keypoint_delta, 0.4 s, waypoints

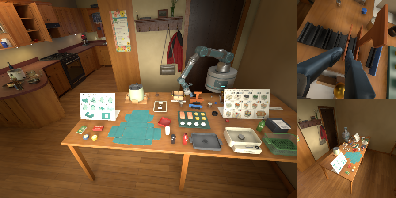R 477 863 1349, 57 82 -8, -14 0 -99, 14. Base. Camera 1730, -4 55 84, 100 7 0

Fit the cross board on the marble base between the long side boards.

R517520496500501499500501499 B500500500
